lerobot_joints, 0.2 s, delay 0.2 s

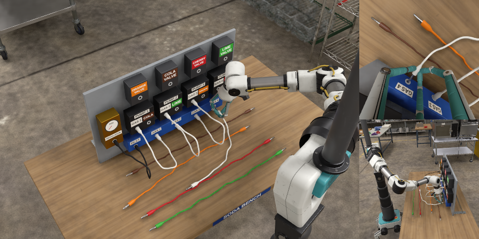R joints 47 56 -67 94 57 -69 -47, 607 -391 60, 22 -1 -98, 9 100 0, 7, tips 0 -15 199, 4 6 197, -4 5 196. Torso joints 468. Base. Camera -214 737 1492, 47 -50 -73, -73 -68 -1
{"j1.pos": 46.9, "j2.pos": 56.2, "j3.pos": -66.6, "j4.pos": 93.9, "j5.pos": 57.3, "j6.pos": -68.6, "j7.pos": -47.0, "grip.pos": 4, "thumb_x.pos": 0.0, "thumb_y.pos": -15.0, "thumb_z.pos": 199.0, "index_x.pos": 3.5, "index_y.pos": 6.2, "index_z.pos": 197.2, "middle_x.pos": -4.3, "middle_y.pos": 5.3, "middle_z.pos": 196.2, "t1.pos": 468.2, "forward.pos": 0.0, "left.pos": 0.0, "turn_left.pos": 0.0}

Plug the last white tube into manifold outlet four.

{"j1.pos": 47.3, "j2.pos": 55.8, "j3.pos": -66.5, "j4.pos": 93.4, "j5.pos": 56.7, "j6.pos": -68.4, "j7.pos": -47.2, "grip.pos": 11, "thumb_x.pos": 1.0, "thumb_y.pos": 8.3, "thumb_z.pos": 190.9, "index_x.pos": -16.5, "index_y.pos": -13.8, "index_z.pos": 184.2, "middle_x.pos": 14.7, "middle_y.pos": -12.7, "middle_z.pos": 183.2, "t1.pos": 468.2, "forward.pos": -0.1, "left.pos": 0.0, "turn_left.pos": 0.0}
